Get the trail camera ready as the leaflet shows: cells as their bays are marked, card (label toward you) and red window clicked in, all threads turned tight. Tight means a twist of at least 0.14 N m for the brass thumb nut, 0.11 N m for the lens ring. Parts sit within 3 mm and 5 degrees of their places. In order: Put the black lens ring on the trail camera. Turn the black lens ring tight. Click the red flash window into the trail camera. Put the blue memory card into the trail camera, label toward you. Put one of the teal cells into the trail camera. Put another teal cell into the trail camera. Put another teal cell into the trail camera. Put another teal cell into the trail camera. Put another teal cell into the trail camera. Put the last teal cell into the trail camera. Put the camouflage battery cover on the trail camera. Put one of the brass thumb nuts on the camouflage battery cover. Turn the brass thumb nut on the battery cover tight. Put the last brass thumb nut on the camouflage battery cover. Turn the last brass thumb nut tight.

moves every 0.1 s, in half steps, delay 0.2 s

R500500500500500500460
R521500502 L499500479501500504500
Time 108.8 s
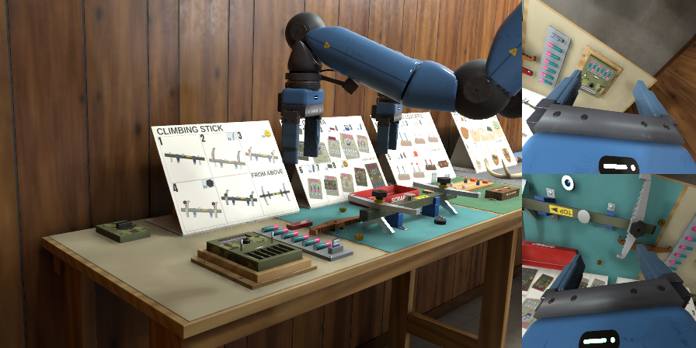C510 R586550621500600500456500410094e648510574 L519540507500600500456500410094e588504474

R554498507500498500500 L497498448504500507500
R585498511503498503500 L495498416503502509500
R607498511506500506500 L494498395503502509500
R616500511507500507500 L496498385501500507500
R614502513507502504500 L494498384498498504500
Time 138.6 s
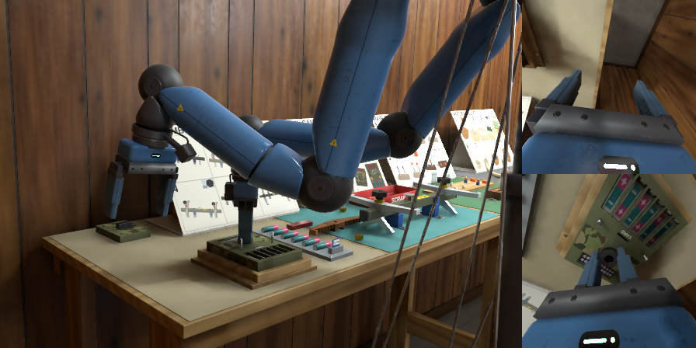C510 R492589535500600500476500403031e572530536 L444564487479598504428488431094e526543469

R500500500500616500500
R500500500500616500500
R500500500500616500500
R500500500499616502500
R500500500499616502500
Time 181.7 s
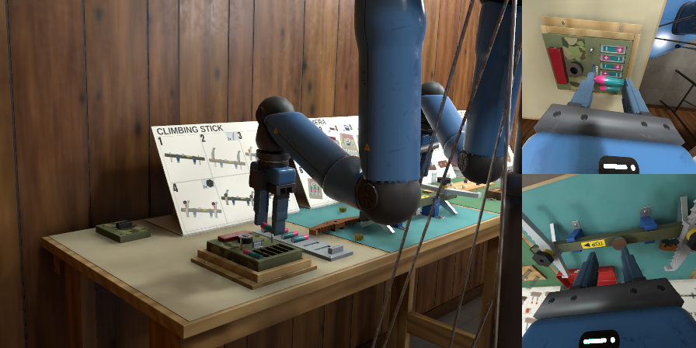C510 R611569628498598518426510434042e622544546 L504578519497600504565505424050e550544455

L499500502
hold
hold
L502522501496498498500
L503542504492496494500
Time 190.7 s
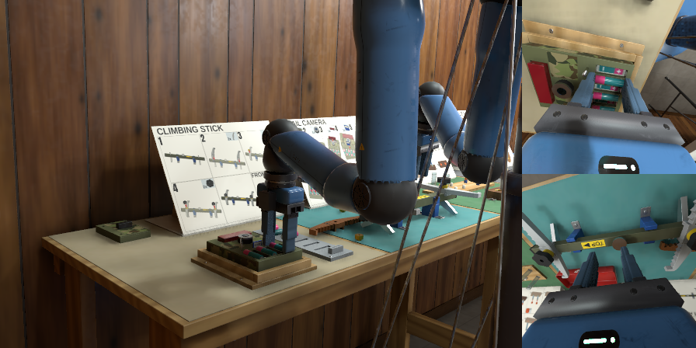C510 R611569628498598518426510434042e622544546 L510590525500600500567500426050e548544456

L501498498500500500510
L500498500500500500504
L500500500
hold
hold
hold
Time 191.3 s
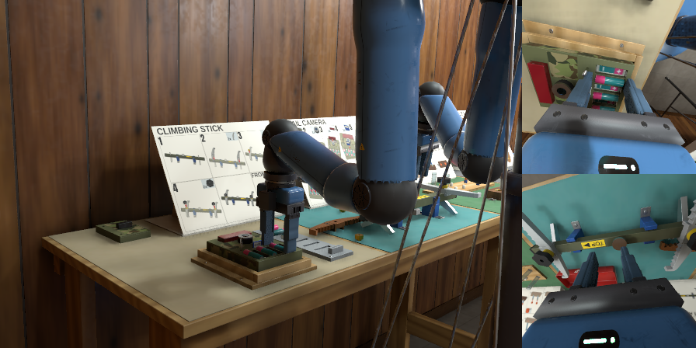C510 R611569628498598518426510434042e622544546 L510590525500600500567500426060e548544456

hold
hold
hold
L500490500
L500480500
L500470500
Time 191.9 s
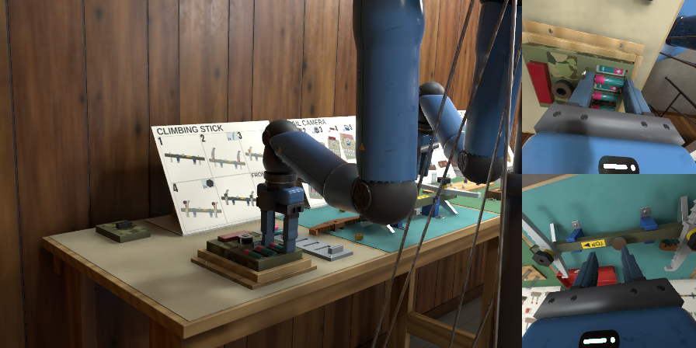C510 R611569628498598518426510434042e622544546 L510590525500600500567500426054e548544456

L502464505500504500507
L506468534501530503500
L510476564503558504500
L514488579502570501500
L516494589500574500500
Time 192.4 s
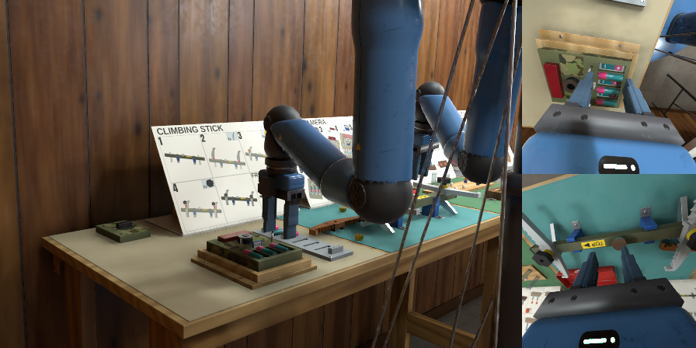C510 R611569628498598518426510434042e622544546 L511582530499600501554502416061e544545462

L518496593498576499500
L519498595496578498500
L519502597498578499500
L519506595500576500500
L517522587500570500500
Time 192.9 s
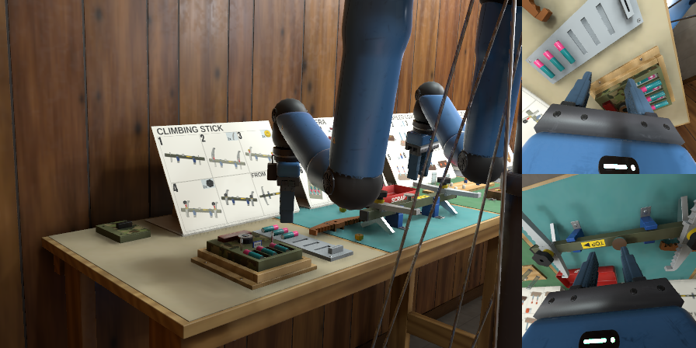C510 R611569628498598518426510434042e622544546 L516581556500600500484500401061e538542485

L513538572501564498500
L507550545503554499500
L503552521503540499500
L502532505502522501500
L501508498502506501500
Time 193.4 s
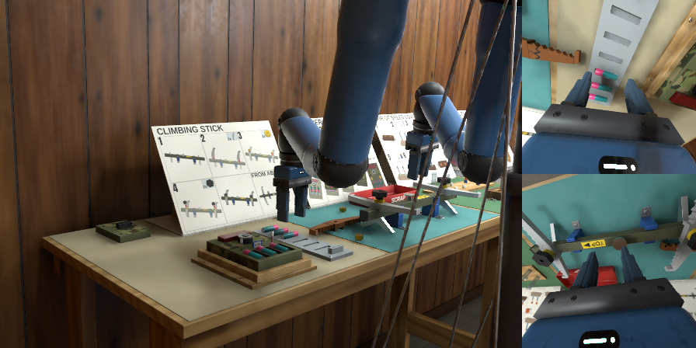C510 R611569628498598517426510434042e622544546 L520590575500600499430499428061e536538498

L499500497
hold
hold
hold
L496512503
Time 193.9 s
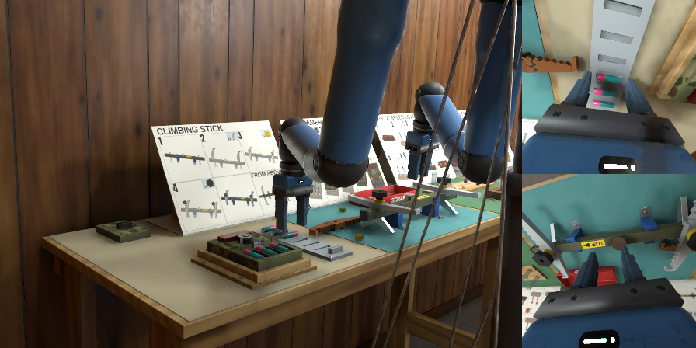C510 R611569628498598518426510434042e622544546 L520593575500600500426500433061e536539497

L493524506500502500500
L494524504
L498516499
L500508500
hold
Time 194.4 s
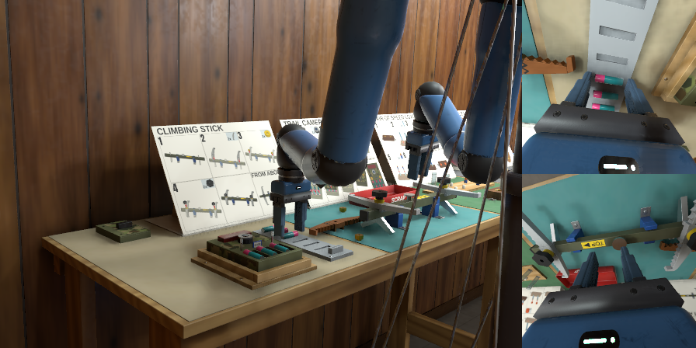C510 R611569628498598518426510434042e622544546 L518597576500600500426500433061e536538498

hold
L501498498500500500486
hold
L500500500
hold
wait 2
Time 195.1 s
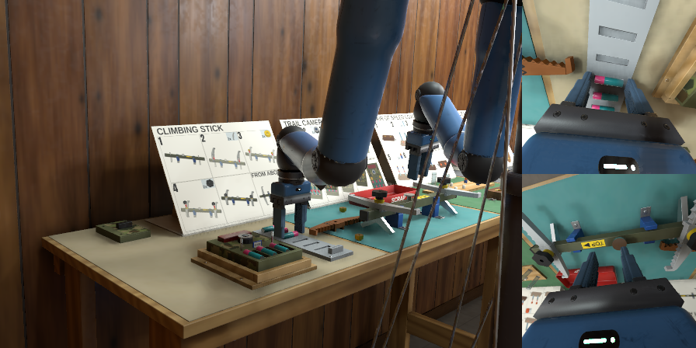C510 R611569628498598518426510434042e622544546 L519598576500600500426500433050e536538498

hold
L500500500500500500496
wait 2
L500492500
L500484500
L501474498
L501464498500504500500
L498446490500528500500
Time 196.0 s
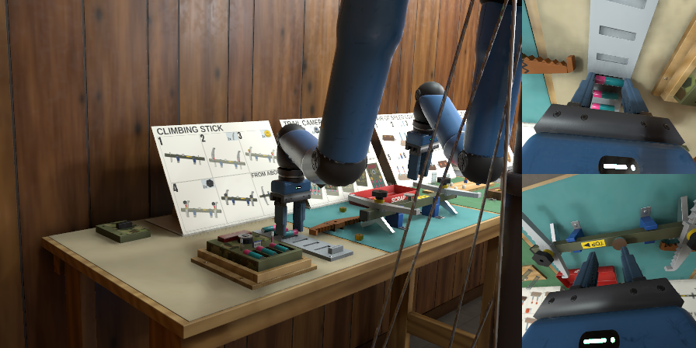C510 R611569628498598518426510434042e622544546 L519595576500600500426500433050e536538498

L493432477500554500500
L486440454500564500500
L479456433500566500500
L475476413501568503500
L471492402503570504500
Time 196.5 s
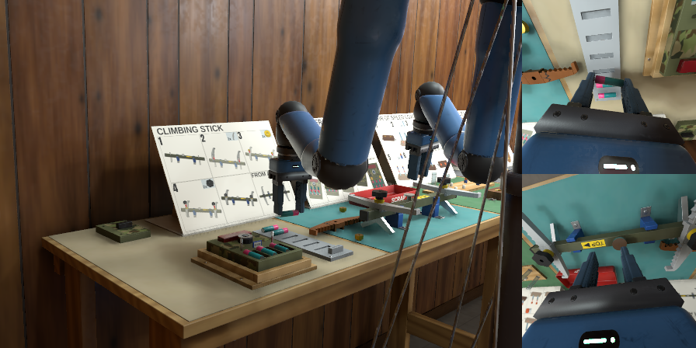C510 R611569628498598517426510434042e622544546 L516580569500600501405500468050e536541491

L467500396503570504500
L466502393502570505500
L471502398501564507500
L473500406499558506500
L472500409498554504500
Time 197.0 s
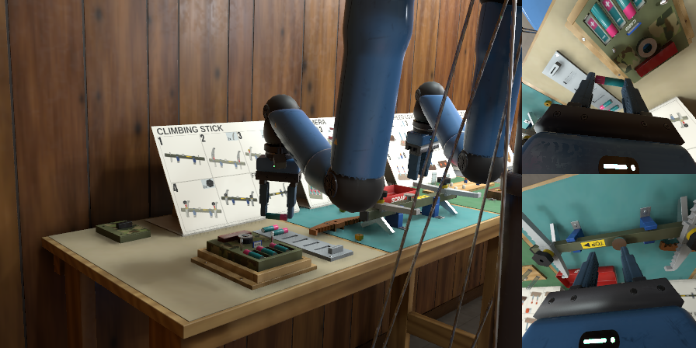C510 R611569628498598517426510434042e622544546 L508578541498600505406497533050e542545468

L472502414496548503500
L478502428496538505500
L483502446496528503500
L492502470497516501500
L498500490
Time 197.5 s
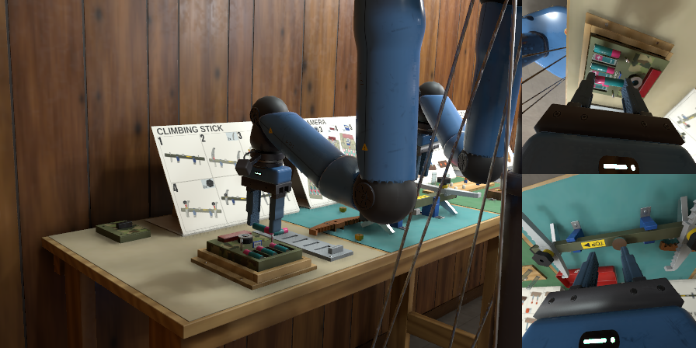C510 R611569628498598518426510434042e622544546 L501578519497600504430495571050e550544456

hold
hold
L500522500495500496500
L498542499492500494500
L498540499
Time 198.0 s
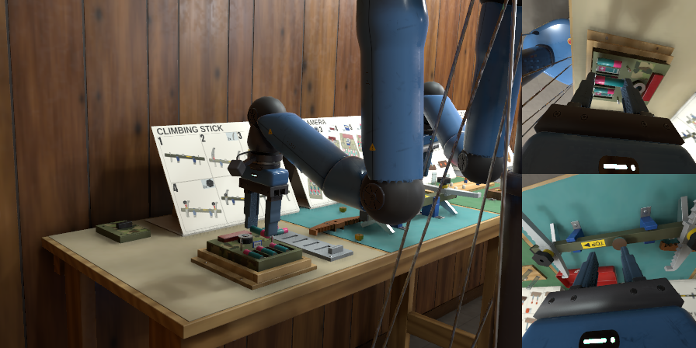C510 R611569628498598518426510434042e622544546 L500579517498600503433496574050e550544456

L501530498
L501522498
L500518500
L500512500
L500508500
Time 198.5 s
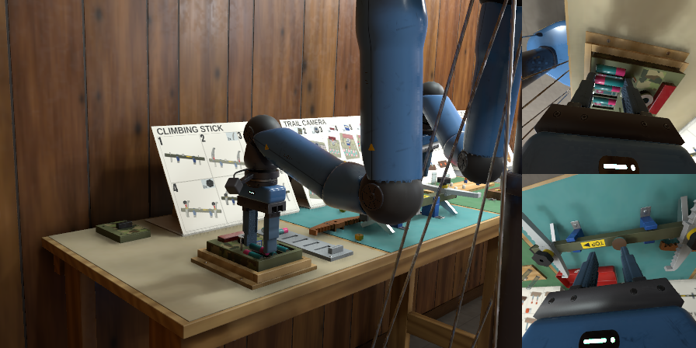C510 R611569628498598518426510434042e622544546 L500588516500600500433500574050e550544456

L500506500
hold
hold
L500500500500500500500
hold
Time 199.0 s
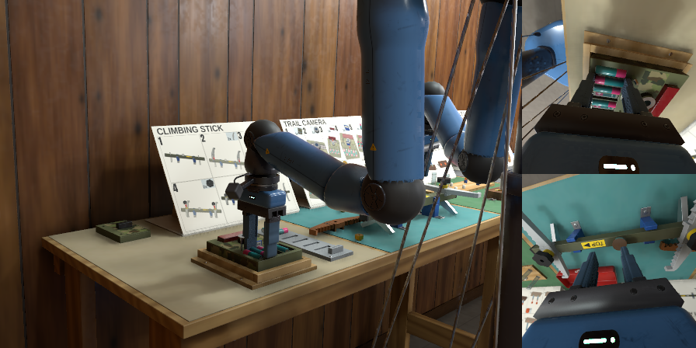C510 R611569628498598518426510434042e622544546 L500590516500600500433500574050e551544456

hold
hold
L500500500500500500510
L500500500500500500504
hold
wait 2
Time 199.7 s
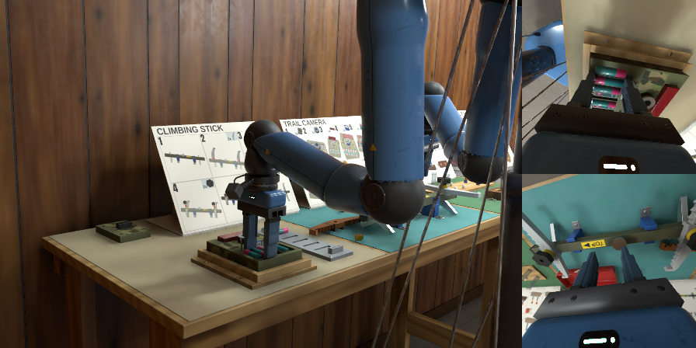C510 R611569628498598518426510434042e622544546 L500590516500600500433499574060e551544455

hold
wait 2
L500492500
L498482499
L498472499
L502464505498496499507
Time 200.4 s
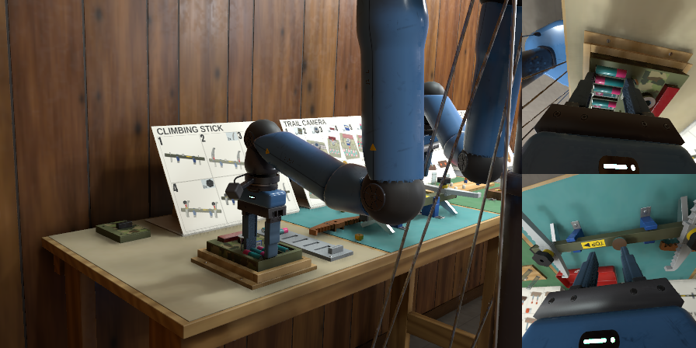C510 R611569628498598518426510434042e622544546 L500589516500600500433499574054e551544456

L508468535500482500500
L513476566504466502500
L516486585504456502500
L517494592503450499500
L519498597501446498500
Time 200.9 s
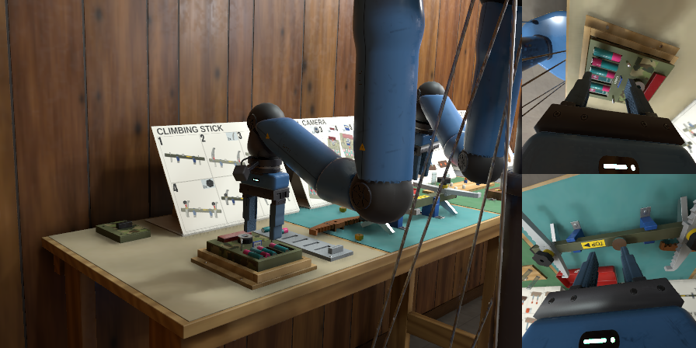C510 R611569628498598518426510434042e622544546 L502581526498600501420498560061e544545463

L521498602499442497500
L521498607499436497500
L523500612499430497500
L523502612501428498500
L521506607501430498500
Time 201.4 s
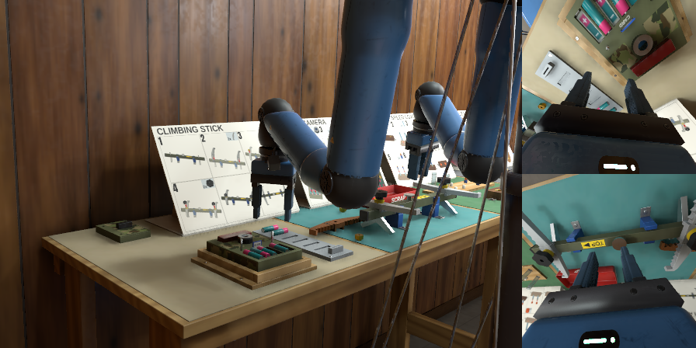C510 R611569628498598518426510434042e622544546 L508581555499600500400499508061e536542486

L517520592501432498500
L515538576502436501500
L510550549502442501500
L502552523503452499500
L501534507503474499500
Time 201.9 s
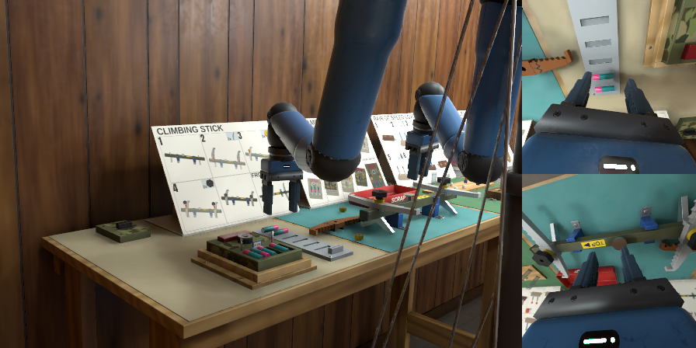C510 R611569628498598518426510434042e622544546 L513587580500600499416499446061e533535504

L499512502502492501500
hold
hold
L495512502
L492524503
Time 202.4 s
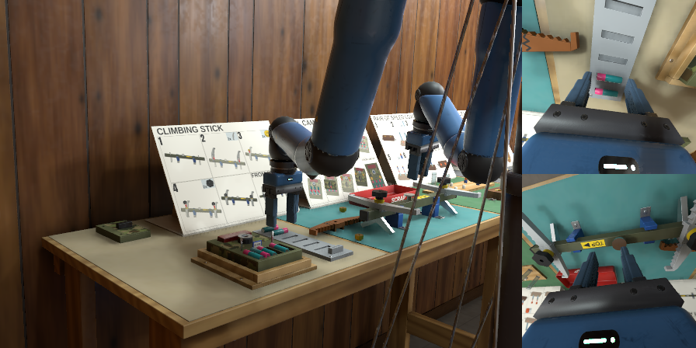C510 R611569628498598518426510434042e622544546 L514593582500600500426500433061e533535505

L495522502501502498500
L497516501
L498508499500500500500
hold
hold
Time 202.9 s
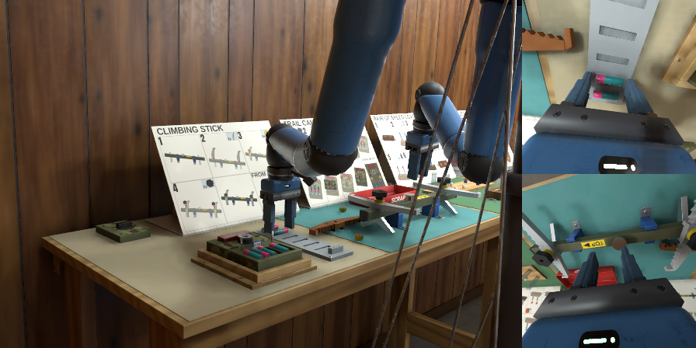C510 R611569628498598518426510434042e622544546 L512598583500600500426500433061e532535505

L501500498500500500486
hold
hold
hold
L500500500
hold
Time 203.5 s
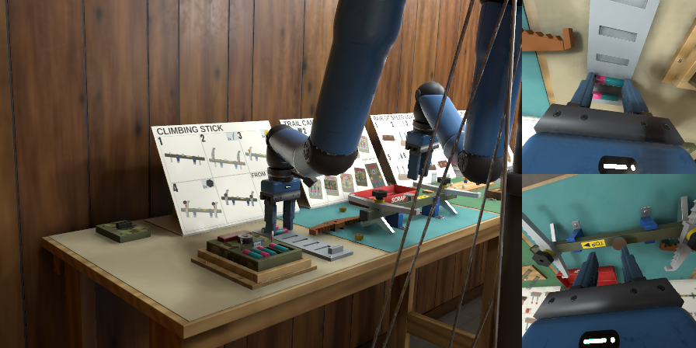C510 R611569628498598518426510434042e622544546 L512598583500600500426500433050e533535505

L500500500500500500496
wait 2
L500492500
L500484500
L500474500
L499464497500504500500
L500446491500528500500
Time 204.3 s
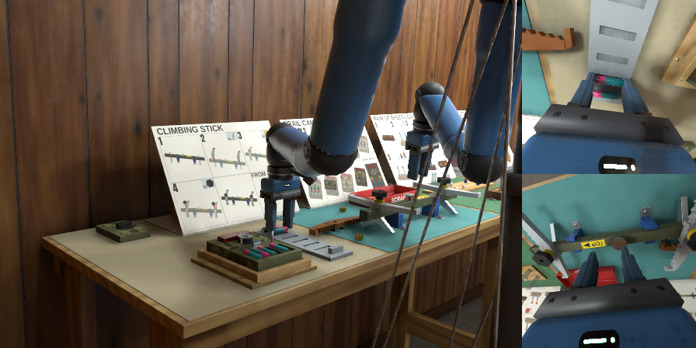C510 R611569628498598517426510434042e622544546 L512595583500600500426500433050e533535505

L499434478500550500500
L495440454500560500500
L493456430500564500500
L492476413499566502500
L491490401499568502500
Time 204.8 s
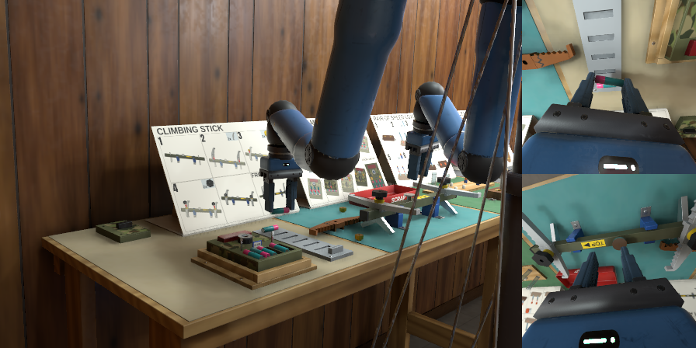C510 R611569628498598517426510434042e622544546 L512581575500600501406500466050e533538497

L490498394501572503500
L491502392505572504500
L490502398505566504500
L491500405502560505500
L491500410497554505500
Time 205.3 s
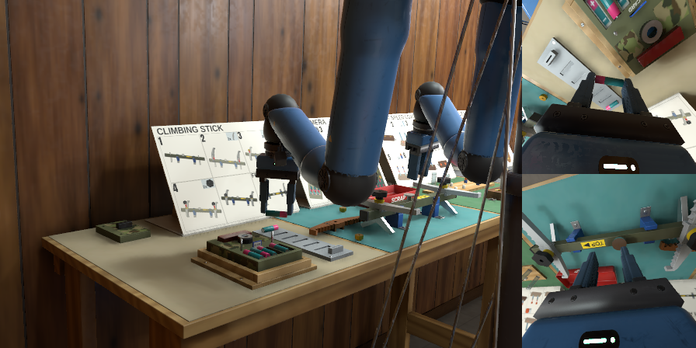C510 R611569628498598517426510434042e622544546 L509578547499600504405498531050e540544472

L492502414497550505500
L494502429496542503500
L497500446497530501500
L498500471497516501500
hold
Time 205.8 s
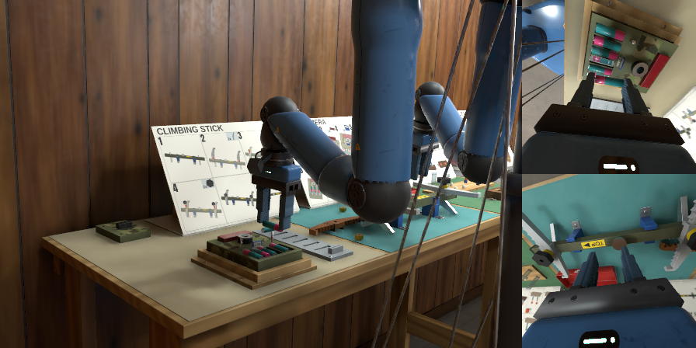C510 R611569628498598518426510434042e622544546 L507578525498600505430495571050e548544457

L500500500500500500500
hold
L500504500
L501522498495500497500
L502538496492500494500
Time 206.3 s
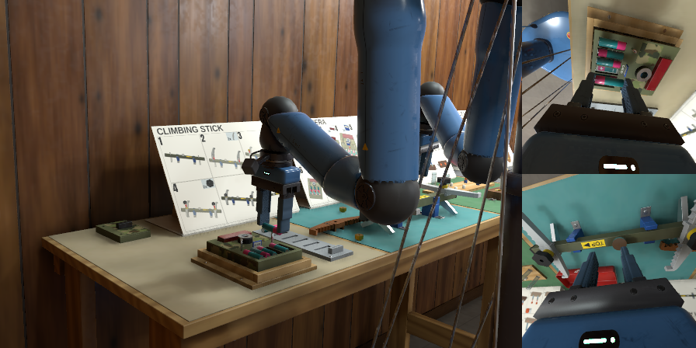C510 R611569628498598517426510434042e622544546 L507578523497600504433495574050e549544456

L501538498
L500530500498500499500
L500522500
L500516500
L500514500
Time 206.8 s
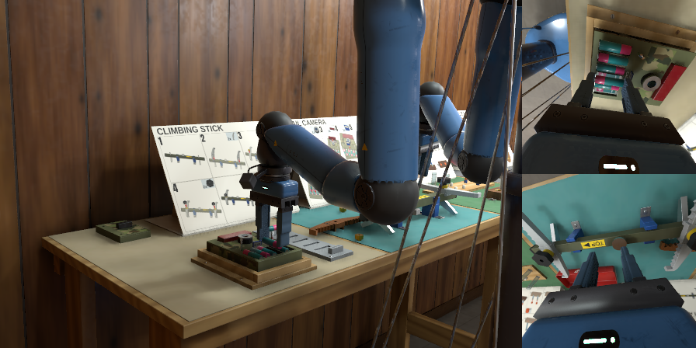C510 R611569628498598518426510434042e622544546 L507587522500600500433500574050e549544456

L501510498
hold
hold
L498502499500500500510
L498502499500500500504
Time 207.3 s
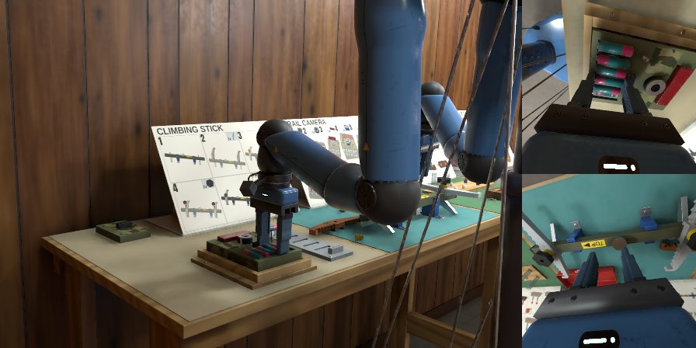C510 R611569628498598518426510434042e622544546 L507590522500600500433500574050e549544456

hold
hold
hold
hold
hold
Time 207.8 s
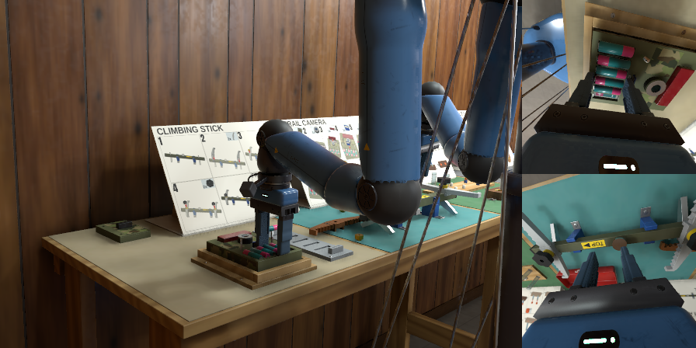C510 R611569628498598518426510434042e622545546 L507590522500600501433500574054e549544456

hold
hold
L500490500
L500480500
L500472500
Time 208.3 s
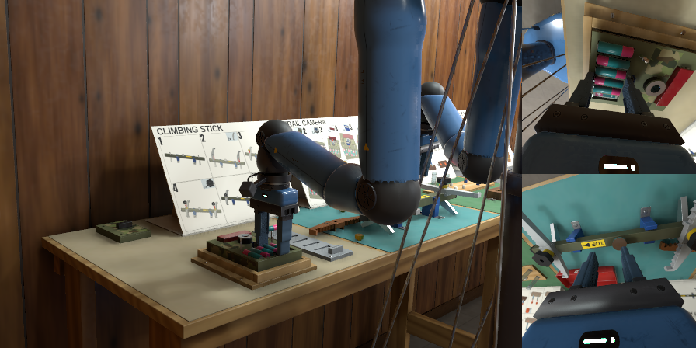C510 R611569628498598518426510434042e622544546 L507589522500600500433500574054e549544456

L502466505500496500507
L501466536502480501500
L500474566502462501500
L500486584502452501500
L500494595501448498500
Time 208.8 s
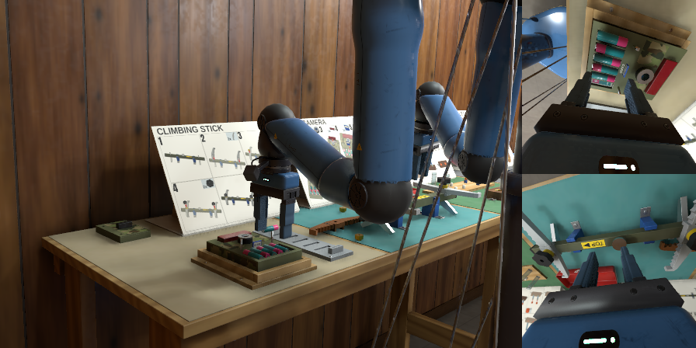C510 R611569628498598518426510434042e622544546 L507581530499600501422499563061e545545462

L500498599499444497500
L501498602497440496500
L501498606499436497500
L501498611500432500500
L503500612502430501500
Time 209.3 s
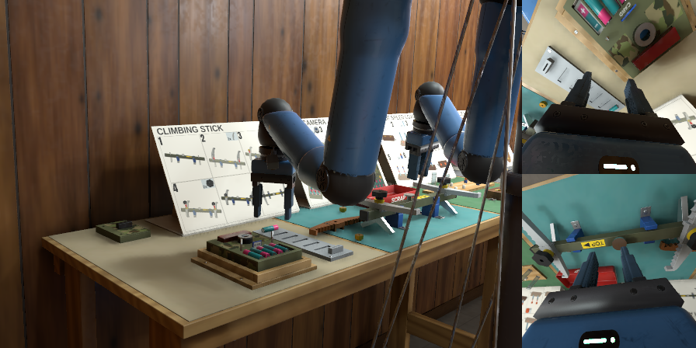C510 R611569628498598518426510434042e622544546 L507581558500600499401500512061e535542486

L501504606502432501500
L501520593502434501500
L501538578503438499500
L499552550503446499500
L498552523502456501500
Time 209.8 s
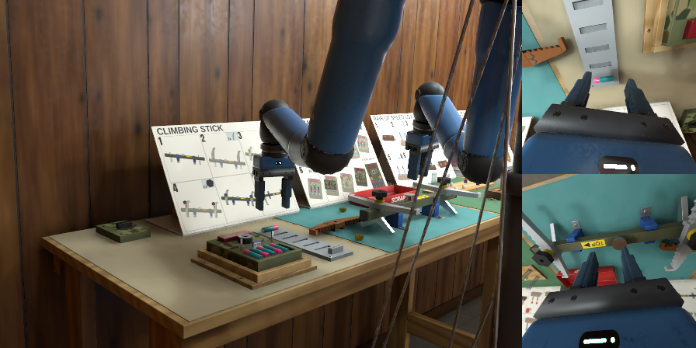C510 R611569628498598518426510434042e622544546 L508585585500600499414500450061e530532509

L499534506502474501500
hold
hold
hold
L495514502500502500500
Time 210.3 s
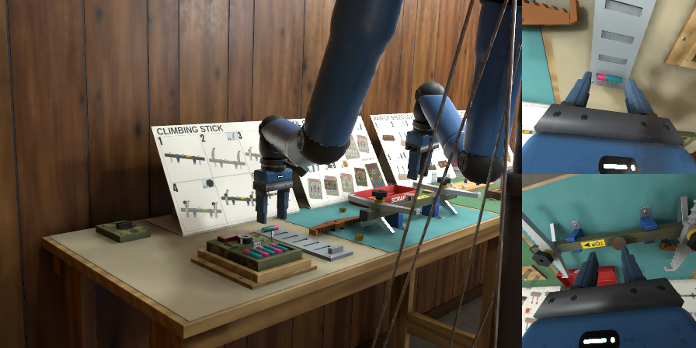C510 R611569628498598518426510434042e622544546 L508593589500600500426500433061e530530512

L491526505
L494524504500502500500
L497516501
hold
hold
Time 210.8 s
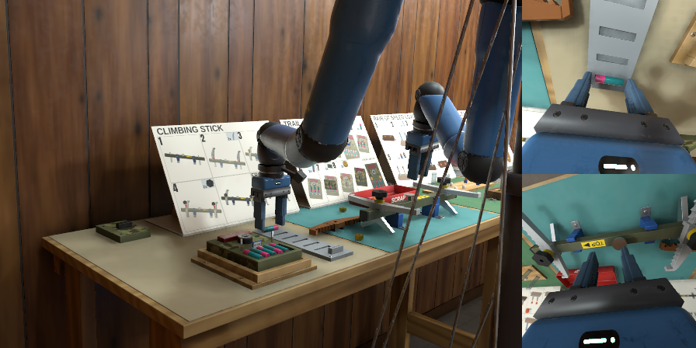C510 R611569628498598517426510434042e622544546 L506598589500600500425500434061e529529513

L500500500500500500486
hold
hold
hold
hold
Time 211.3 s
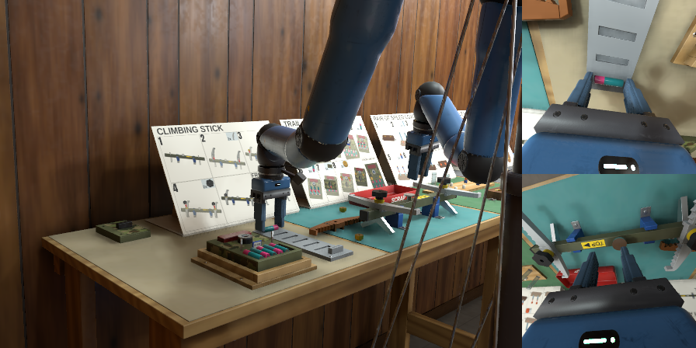C510 R611569628498598518426510434042e622544546 L506598589500600500425500434050e529529513

hold
L500492500502500501496
L500482500
L501474498
L502466496498504499500
L502448490498526499500
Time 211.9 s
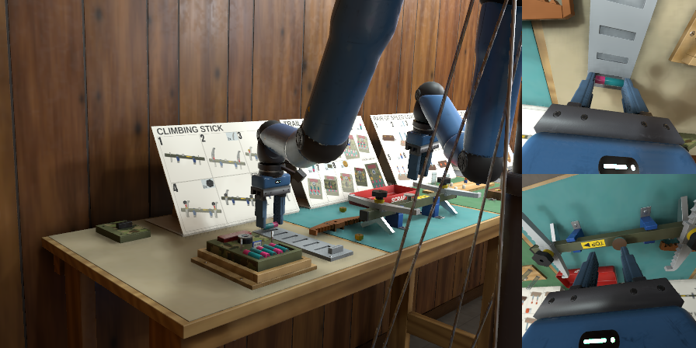C510 R611569628498598518426510434042e622544546 L506594589500600501425500434050e529530512

L501432478500548500500
L504440453500556500500
L509456429498560499500
L511476410498564499500
L512492399500568500500
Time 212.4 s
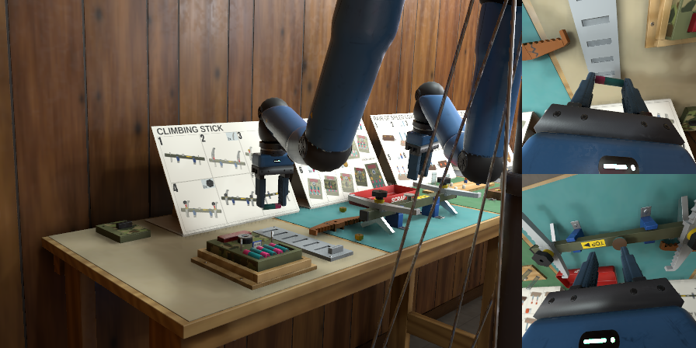C510 R611569628498598517426510434042e622544546 L508580580500600501405500470050e531535504

L513500391501570503500
L513502391503570504500
L513502398503566504500
L512500404503562504500
L510500408503558504500
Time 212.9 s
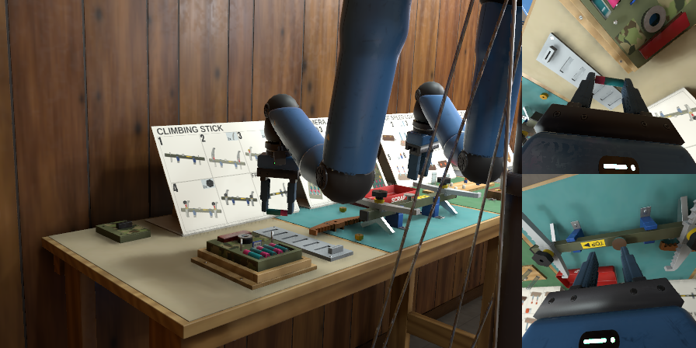C510 R611569628498598517426510434042e622544546 L511578551499600504406498534050e538544478

L510502412500554504500
L508502426498544504500
L507502448497532501500
L504502473497516501500
L502500492
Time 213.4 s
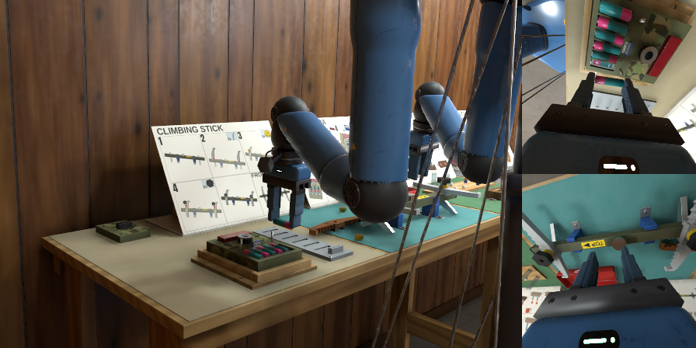C510 R611569628498598518426510434042e622544546 L513579530498600505431495572050e546545458

L500500500
hold
L500504500498500499500
L501522498495500497500
L502538496493500497500
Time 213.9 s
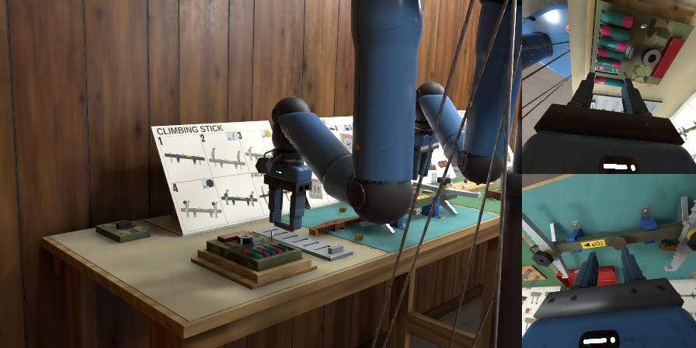C510 R611569628498598518426510434042e622544546 L513579529498600504432496574050e547545457

L502538496495500497500
L501530498
L500522500
L500516500
L500512500
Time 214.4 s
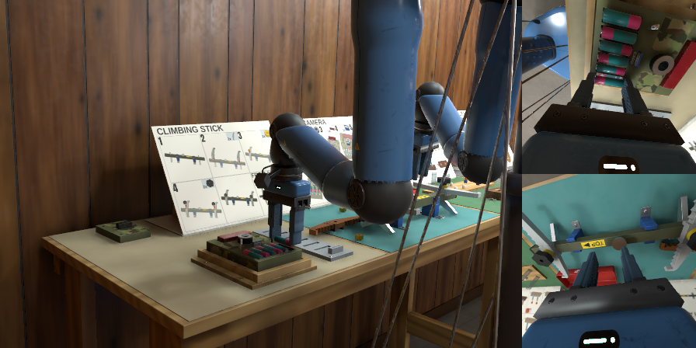C510 R611569628498598518426510434042e622544546 L514588528500600500432500574050e547544457

L500510500
hold
hold
L498500499500500500510
L498500499500500500504
hold
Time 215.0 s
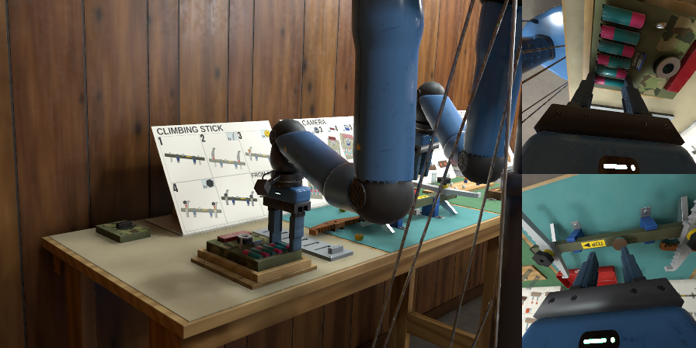C510 R611569628498598518426510434042e622544546 L514590528500600500432500574050e547544457

hold
hold
hold
hold
hold
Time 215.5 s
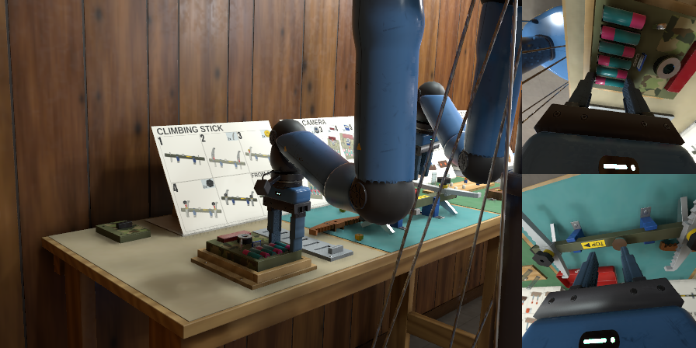C510 R611569628498598518426510434042e622544546 L513590528500600500432500574053e547544457

hold
L500490500
L500480500
L500470500
L497460501502496501500
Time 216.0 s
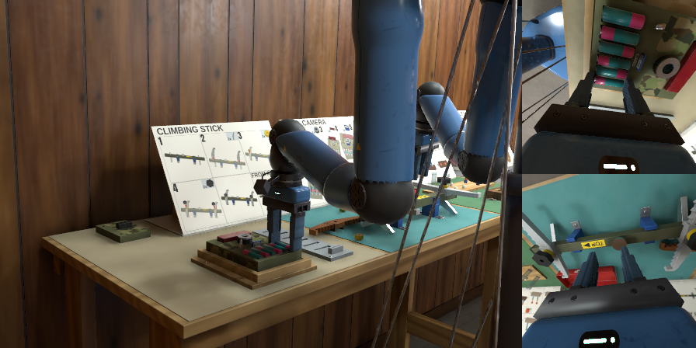C510 R611569628498598518426510434042e622544546 L513589528500600500432500574054e547544457

L484442506512476503500
L465428514523454508500
L441438517523438508500
L418456519518430504500
L407474520512428499500
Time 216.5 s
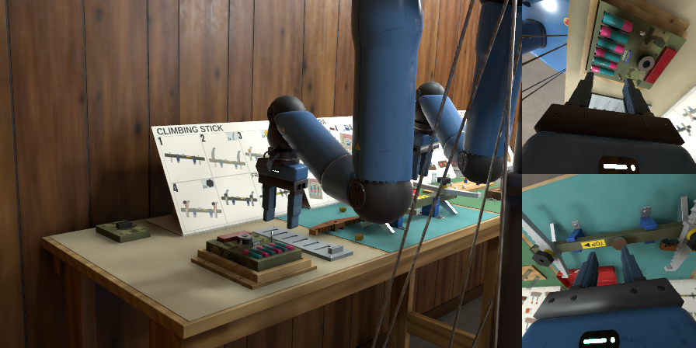C510 R611569628498598518426510434042e622544546 L508574530495599511417490554054e546545459

L402488520506428496500
L395496521502426492500
L388498523499424488500
L393500521496428489500
L401500518496436489500
